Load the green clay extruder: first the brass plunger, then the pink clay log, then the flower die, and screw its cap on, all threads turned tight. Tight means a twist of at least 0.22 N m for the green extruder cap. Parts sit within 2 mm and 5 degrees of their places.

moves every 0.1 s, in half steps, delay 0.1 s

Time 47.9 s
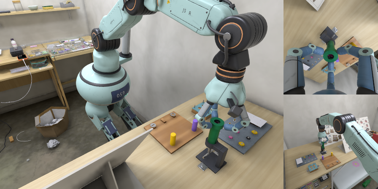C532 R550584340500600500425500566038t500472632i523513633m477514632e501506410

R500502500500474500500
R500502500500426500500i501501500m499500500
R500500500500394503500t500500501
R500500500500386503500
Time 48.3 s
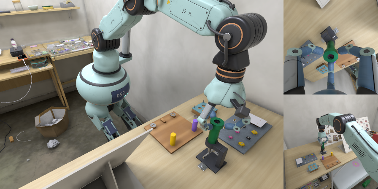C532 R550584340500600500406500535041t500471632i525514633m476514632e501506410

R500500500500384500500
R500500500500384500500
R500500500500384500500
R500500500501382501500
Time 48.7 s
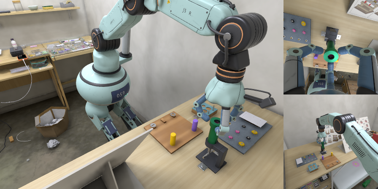C532 R550584340500600500413500450041t500471633i525514633m475514632e501506410

R499500499501384501500
R500500500500382500500
R500500500500384500500
R500500500499384501500
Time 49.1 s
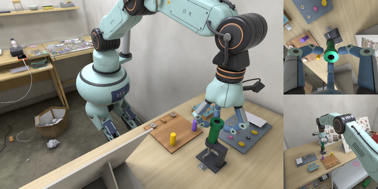C532 R550584340500600500485500401041t500471633i525514633m475514632e501506410

R500500500499384501500
R500500500501382501500
R500500500501382501500
R500500500500382500500
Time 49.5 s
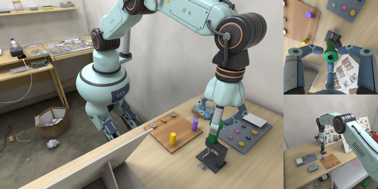C532 R550584340500600500566500425041t500471633i525514633m475514632e501506410

R500500500499384501500
R500500500500384503500
R500500500501382501500
R500500500500382500500
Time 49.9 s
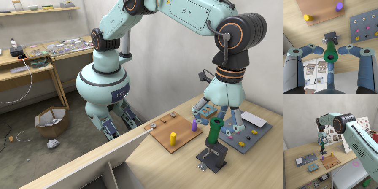C532 R550584340500600500600500492041t500471633i525514633m475514632e501506410

R500500500500382500500
R500500500499386501500
R500500500499386501500
R500500500499384501500
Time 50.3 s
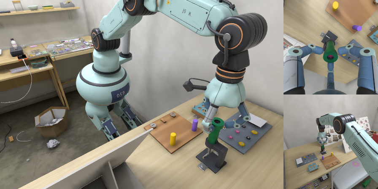C532 R550584340500600500560500580041t500471633i525514633m475514632e501506410

R500500500501382501500t500506500i496497500m504498500
R500500500501382501500
R500500500500410500500i495498500m504498500
R500500500500458500500t500498500i495498500m504498501
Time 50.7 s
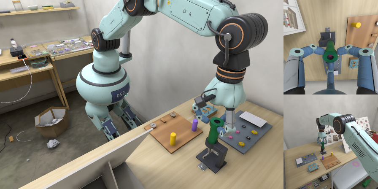C532 R550584340500600500479499598034t500475633i522512633m478513632e501507409

Rt500501498i496498498m504498498
R501500501t500507495i490494493m510494493
Rt500513492i485491488m516491488
Rt500514493i483490488m516491489
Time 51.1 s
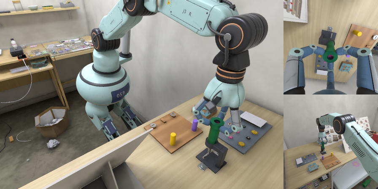C532 R550584340500600501469499595031t500475632i520511632m479511632e501507409

R500498500499508499500t500513494i484490489
R500498500499548499500t500512494
R500498500500592500500
R500498500500612500500
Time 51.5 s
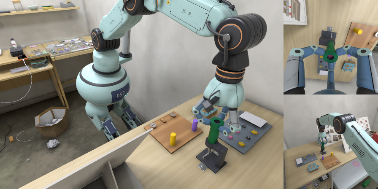C532 R550584340500600500493500600031t500476632i520511632m480512631e501506410

R500498500500618500500
R500498500500616500500
R500498500501618499500
R499498501500618497500
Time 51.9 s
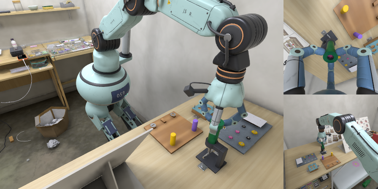C532 R550584340500600500573500569031t500476632i520511632m480512631e501507409

R499498501500616500500
R499498501500618500500
R499498501501616499500m515489489
R499498501500616497500
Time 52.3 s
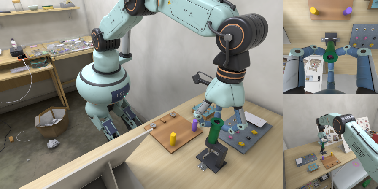C532 R550584340500600500599500487031t500476632i520511632m480512632e501507409

R499498501500616500500
R499498501500618500500
R499498501500618497500
R499498501500616497500
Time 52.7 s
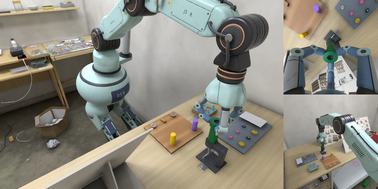C532 R550584339499600500562501421031t500476632i520511632m480512632e501507409

R499498501500616500500
R499498501500616500500
R499498501499618499500
R499498501499618499500
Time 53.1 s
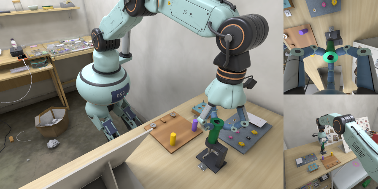C532 R550584339500600500469500405031t500476632i520511632m480512632e501507409

R500498503499618499500m514488489
R500498503499618499500
R500498503499618499500
R500498503500616500500
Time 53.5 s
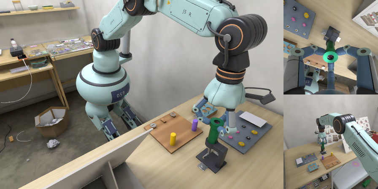C532 R550584339500600500406500465031t500476632i520511632m480512632e501506410

R500498503500616500500
R500498503499616499500
R500498503499608499500t500509495i487493492m511491492
R501498501500568500500t500503499i495497498m504497498
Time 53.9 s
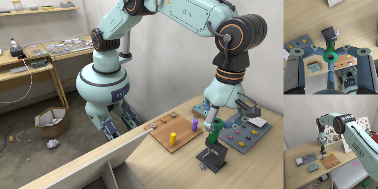C532 R550584340500600500413500549031t500476632i520510632m480512632e501506410

R501498501500526500500t500499500i501501500m499501500
Rt500497500i503502500m497502500
Rt500496500i503502500m496502500
hold
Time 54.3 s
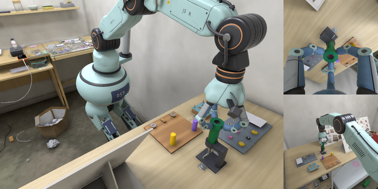C532 R550584340500600500425500566035t500474633i522511633m479513632e501506410

Rm499501500
R500500500500492500500i501501500m499500500
R500500500500456500500i501502500
R500500500500416500500
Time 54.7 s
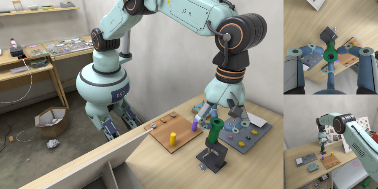C532 R550584340500600500423500564040t500471633i524513633m476514632e501506410

R500500500501396501500
R499500499501394501500
R499502499500392500500
R500500500500392500500
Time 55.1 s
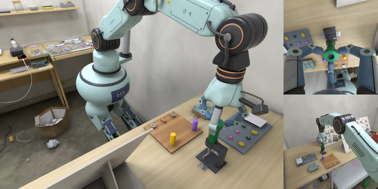C532 R550584340500600500400500499041t500471633i525514633m476514632e501507409

R500500500499394501500
R500500500499394501500
R500500500500394500500
R500500500501394501500m499500501
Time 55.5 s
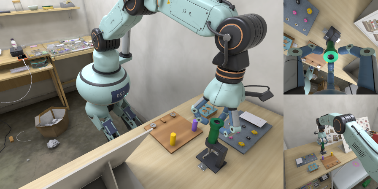C532 R550584340500600500440500420041t500471633i525514633m476514632e501506410

R500500500501392501500
R500500500500394500500
R500500500500394500500
R500500500500392503500
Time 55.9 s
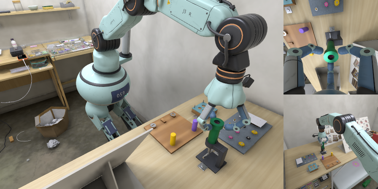C532 R550584340500600500516500401042t500471633i525514633m475514633e501506410

R500500500500394503500
R500500500500394500500t500506500i495497500m505498500
R500500500500394500500
R500500500501402501500m505497500
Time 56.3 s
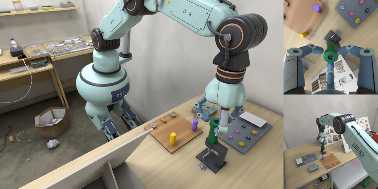C532 R550584340500600500577500436040t500472633i524514633m475514633e501506410

R500500500501438501500t500503500i500500499m501500500
R500500500500478500500t500503498i493496496m507496496
Rt500508495i487492491m514493491
R500500500500500500500t500512492i482489487m519490487
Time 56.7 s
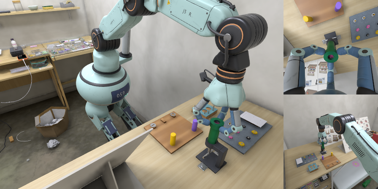C532 R550584340500600500598500478032t500476633i521513632m478512633e501506409

Rt500511493i483490489
R500498500500508500500
R500498500500544500500
R499498501500584500500
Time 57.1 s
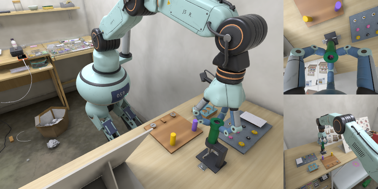C532 R550584340500600500596500472031t500477632i521512632m480512632e501507409

R499498501499602499500
R500498500499604499500
R500498500500606500500
R500498500500606500500
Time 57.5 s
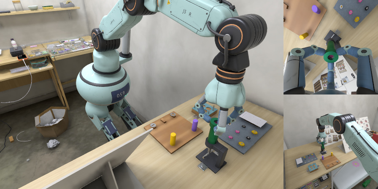C532 R550584340500600500550500413031t500477632i521511632m480512632e501507409

R500498500499604499500
R499498501499606499500
R499498501499604499500
R500498500500602500500
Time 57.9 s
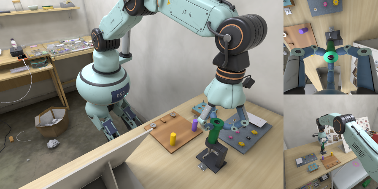C532 R550584340500600500474500403031t500477632i521511632m480512632e501506410

R500498500500586500500
R500498500500566500500
R499498501499556499500
R499498501499554499500m516490489
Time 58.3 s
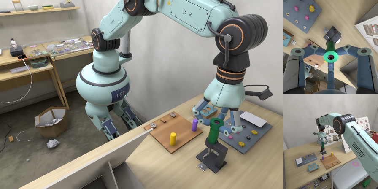C532 R550584340500600500428500431031t500477632i521511632m480512632e501507409

R500498500500554500500
R500498500500554500500
R500498500500554500500
R500498500500554500500
